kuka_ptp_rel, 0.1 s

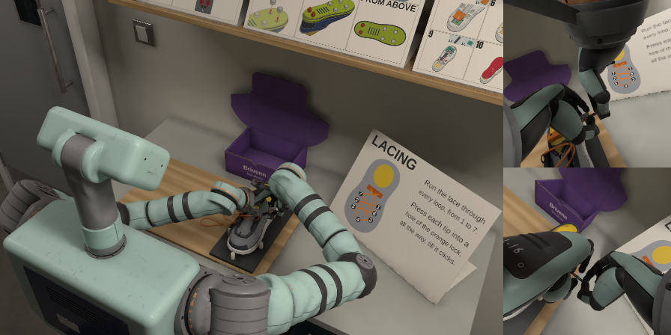R joints 58 38 -54 94 76 -94 94, 517 -89 143, -19 15 -97, 98 -2 -20, 0, tips 14 33 90, 16 44 92, 5 38 53. L joints 41 11 -46 93 23 -74 95, 520 -73 144, 24 -45 -86, -97 -5 -24, 3, tips 15 -28 91, 15 -51 92, 6 -37 62. Torso joints 359. Base. Camera -366 -492 1150, 66 37 -65, 49 -87 0

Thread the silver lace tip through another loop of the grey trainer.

L: PTP_REL {A1 0.42, A2 0.10, A3 -0.46, A4 -0.12, A5 0.28, A6 -0.55, A7 0.39}
